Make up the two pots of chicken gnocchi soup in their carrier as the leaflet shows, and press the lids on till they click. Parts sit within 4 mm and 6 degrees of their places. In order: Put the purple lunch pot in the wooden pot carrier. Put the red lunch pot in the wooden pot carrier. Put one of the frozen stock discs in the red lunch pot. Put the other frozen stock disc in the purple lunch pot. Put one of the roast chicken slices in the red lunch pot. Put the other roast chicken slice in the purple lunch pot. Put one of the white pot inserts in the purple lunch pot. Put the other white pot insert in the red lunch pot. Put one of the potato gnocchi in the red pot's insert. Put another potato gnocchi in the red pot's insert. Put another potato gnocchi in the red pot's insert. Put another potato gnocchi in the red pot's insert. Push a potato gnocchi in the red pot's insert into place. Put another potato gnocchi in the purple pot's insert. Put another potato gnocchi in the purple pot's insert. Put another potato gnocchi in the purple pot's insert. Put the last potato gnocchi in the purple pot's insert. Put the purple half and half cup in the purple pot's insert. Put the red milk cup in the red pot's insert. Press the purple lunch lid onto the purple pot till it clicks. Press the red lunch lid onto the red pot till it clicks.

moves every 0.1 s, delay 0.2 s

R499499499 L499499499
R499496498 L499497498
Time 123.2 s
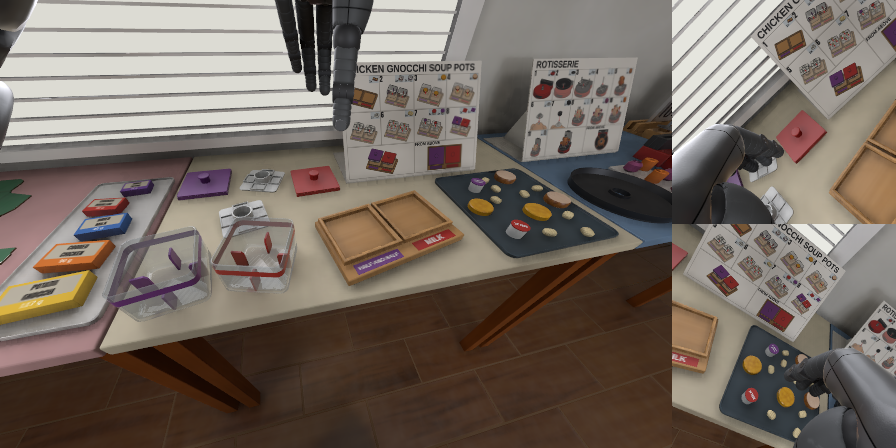C543 R600512291500600500494500600096t515488623i521606624m504606625r487607622l472604602e635526237 L507519313500600500506500400096t515512623i521394624m504394625r487393622l472396602e442513278 E496526

R499491497e500494499 L499491497501500500500e502494498
R499485496501500500500e501488497 L499484496e502488495
R499479495e501482496 L499478495e503482493
R499476496501500500500e500480498 L499476496e504481494
R499472498e498476500 L499472498e506479493
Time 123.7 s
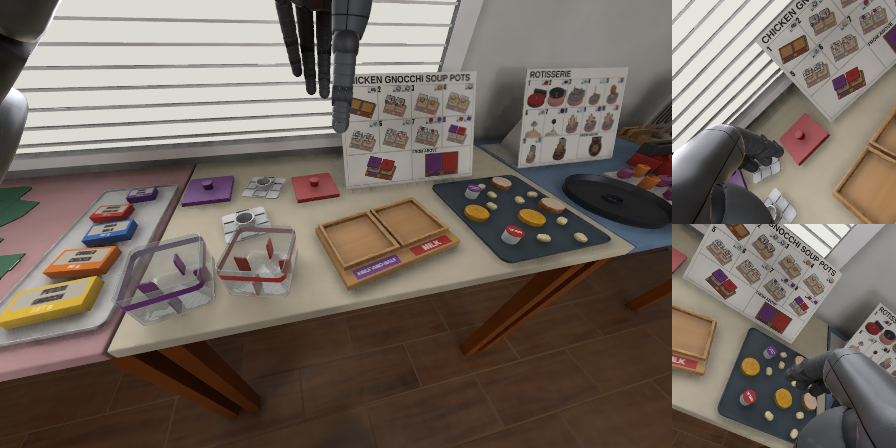C542 R599513294500600501494499600096t515488623i521606624m504606625r487607622l472604602e635528240 L506520316500600501506501400096t515512623i521394624m504394625r487393622l472396602e442514280 E496526

R499471499e497475501 L499471499e507479493
R499473499e498476500 L499474500501500500500e506480493
R498475499e498477498 L499476500e505481494
R499477499e499478497 L499478499e504482494
R499478499e499479497 L499478499e504482494
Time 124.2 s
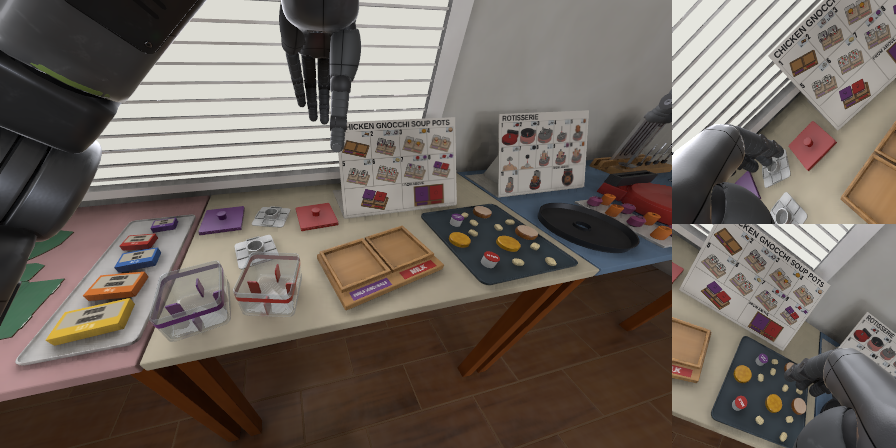C537 R598516304499600501493499600096t515488623i521606624m504606625r487607622l472604602e633532251 L506523327500600501506501400096t515512623i521394624m504394625r487393622l472396602e444520287 E496526

R499479500e500480497 L499479499e504482494
R498478500e499479497 L499479499e504481494
R498479500e499480498 L499479499e504482495
R499478499e499480498 L498479500e505482495
R499480499e499481497 L498480500e504483495
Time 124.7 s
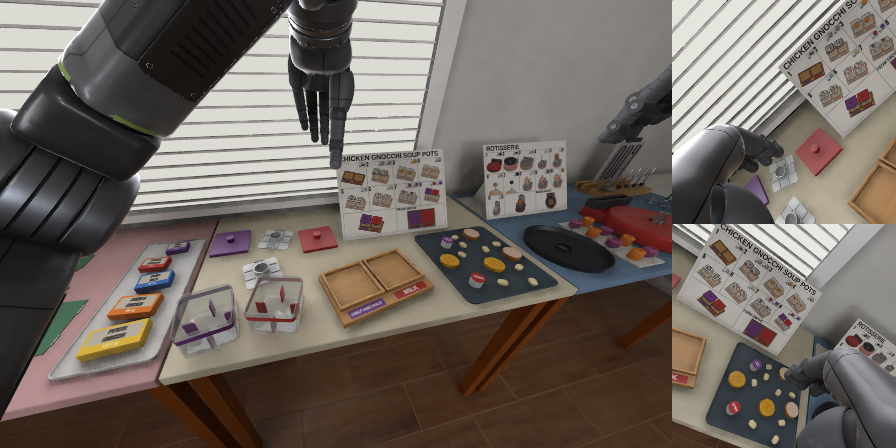C533 R598519313499600501493499600096t515488623i521606624m504606625r487607622l472604602e632535259 L505526336500600501506501400096t515512623i521394624m504394625r487393622l472396602e445525293 E496526

R499482499e499483498 L499483499e504485496
R499483500e499484499 L499483499e504486497
R499481500e499482499 L499482500499500500500e505484497
R498478500e499479499 L499479500e506482496
R498477499e498479500 L499478499e505481496
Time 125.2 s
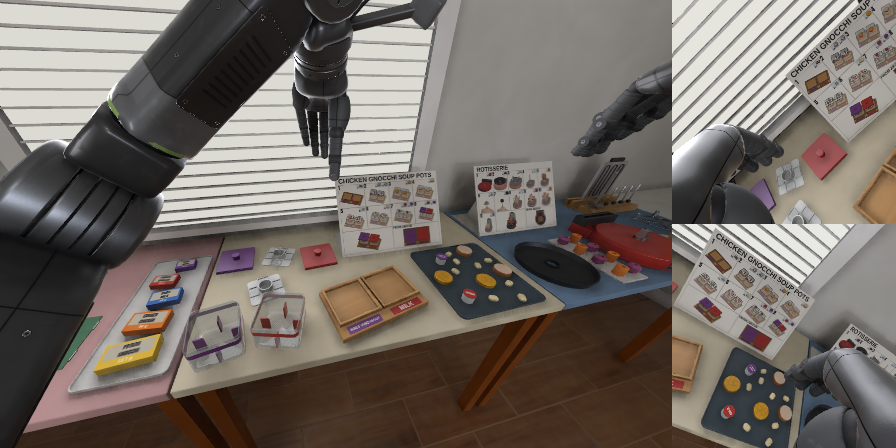C530 R597522320500600501493499600096t515488623i521606624m504606625r487607622l472604602e631537265 L504529342500600501507501400096t515512623i521394624m504394625r487393622l472396602e446529297 E496526

R499478500e498480501 L498478499e505483497
R499479500499500500500e498480501 L498479500e506484498
R499482500e500482499 L499482501e505486499
R499487500e501487499 L499488500e504490500
R499493500 L499494500
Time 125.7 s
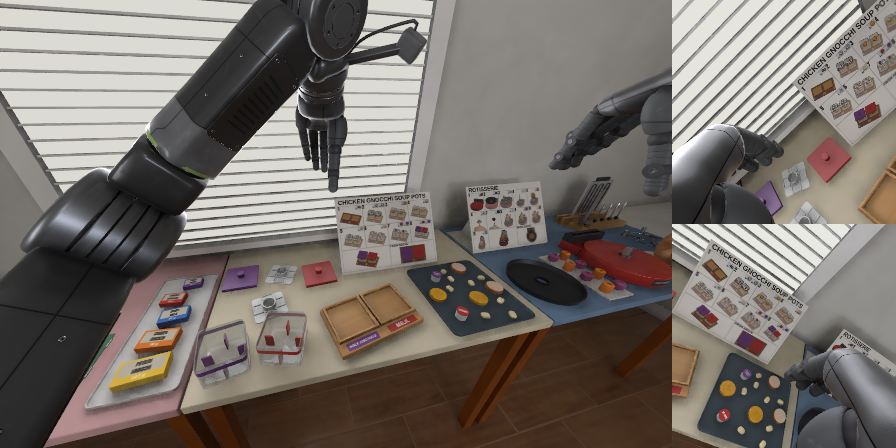C528 R597525327499600500493500600096t515488623i521606624m504606625r487607622l472604602e629540271 L504532349500600500507500400096t515512623i521394624m504394625r487393622l472396602e448533301 E496526

hold
hold
hold
R498497498
hold
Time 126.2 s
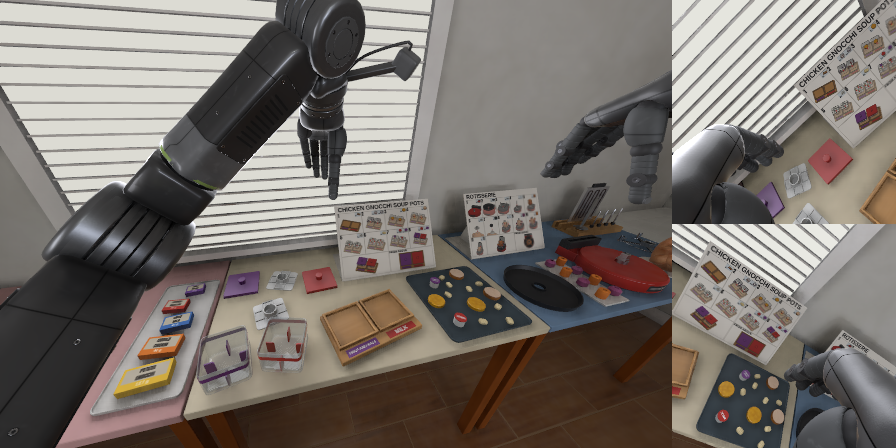C527 R597527328499600500493500600096t515488623i521606624m504606625r487607622l472604602e629541272 L504534350500600500507500400096t515512623i521394624m504394625r487393622l472396602e448535302 E496526

hold
B504496501
B510489504
B518480507
L503501504499500500500 B525473509
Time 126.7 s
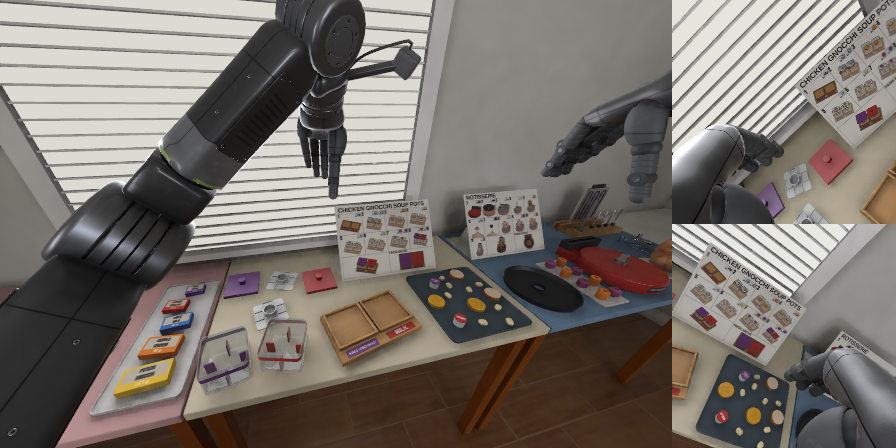C527 R597526328500600501493499600096t515488623i521606624m504606625r487607622l472604602e631541273 L504533350500600501507501400096t515512623i521394624m504394625r487393622l472396602e450535303 E496526

B532466510
B537460512
B541456514
B544453516
B545452516
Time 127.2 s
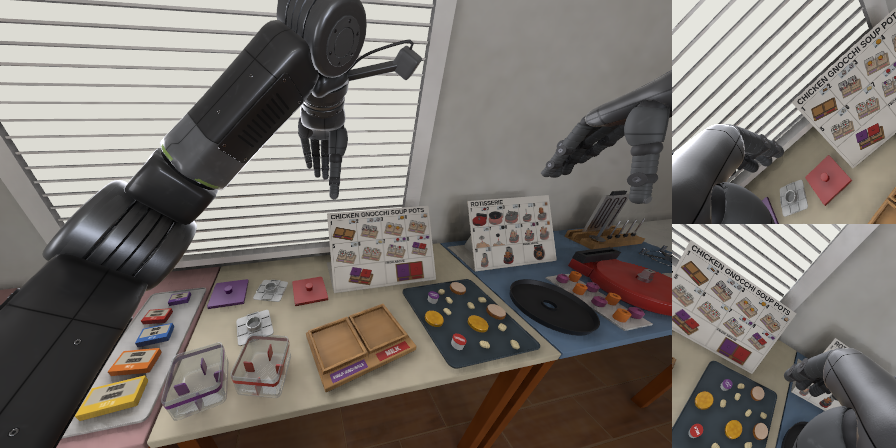C527 R597526328499600500493500600096t515488623i521606624m504606625r487607622l472604602e630541272 L504534350500600500507500400096t515512623i521394624m504394625r487393622l472396602e449535302 E496526

B546451516
B546452515
B543454515
B539458514
B534463512
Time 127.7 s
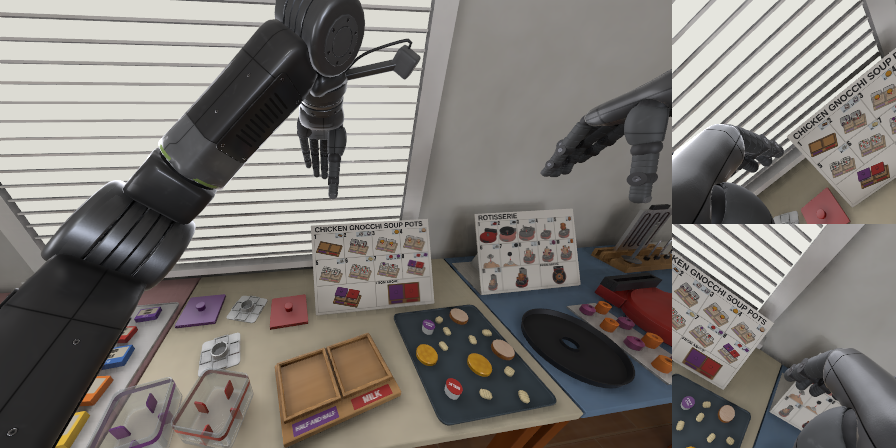C528 R597527328499600500493500600096t515488623i521606624m504606625r487607622l472604602e628541271 L503534350500600500507500400096t515512623i521394624m504394625r487393622l472396602e448535301 E496526

B529469510
B522476508
B515483505
B507492502
hold
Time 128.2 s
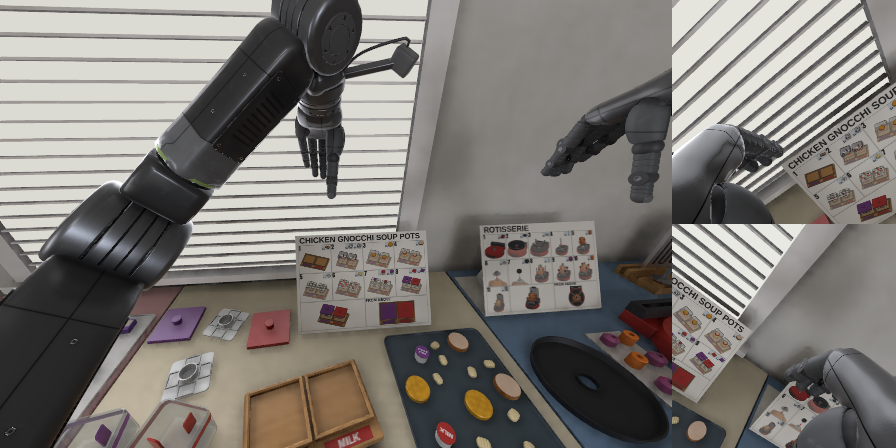C528 R596526327499600500493500600096t515488623i521606624m504606625r487607622l472604602e628541271 L503534349500600500507500400096t515512623i521394624m504394625r487393622l472396602e447535301 E496526

hold
hold
hold
hold
hold
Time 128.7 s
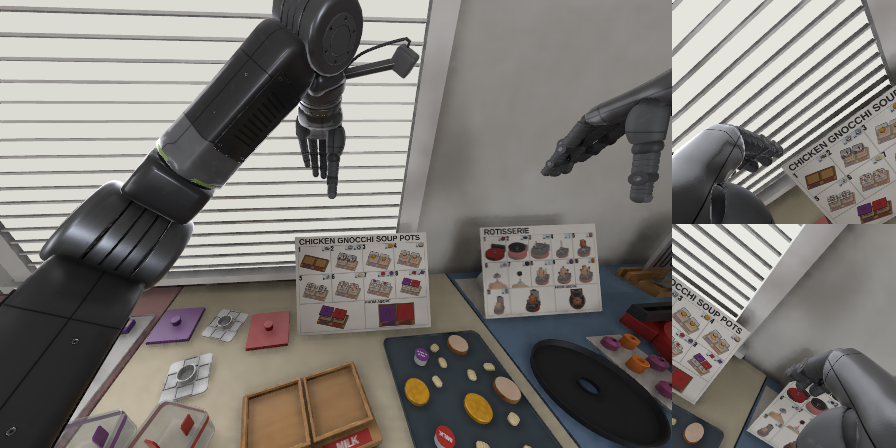C527 R597526328500600500493500600096t515488623i521606624m504606625r487607622l472604602e630541272 L504533350500600500507500400096t515512623i521394624m504394625r487393622l472396602e449535303 E496526

hold
R497498497500500499500
hold
hold
E500503
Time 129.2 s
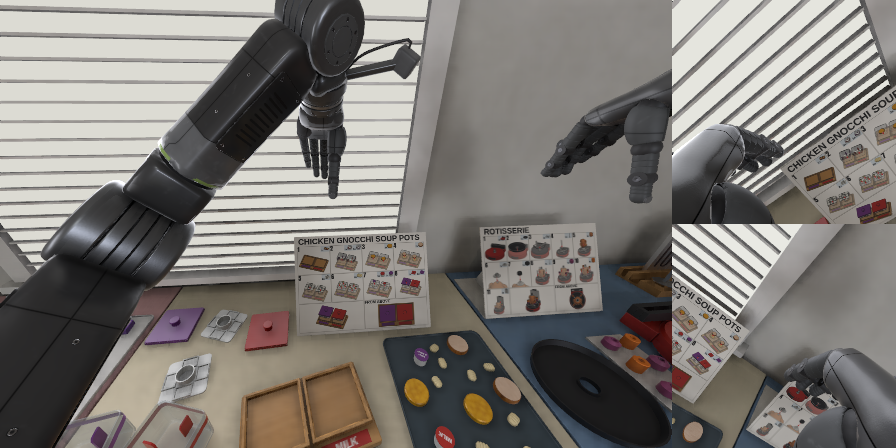C527 R597526328500600500493500600096t515488623i521606624m504606625r487607622l472604602e629541272 L504534350500600500507500400096t515512623i521394624m504394625r487393622l472396602e448535302 E496526

E503521
E507550
E510577
E511588
E510575
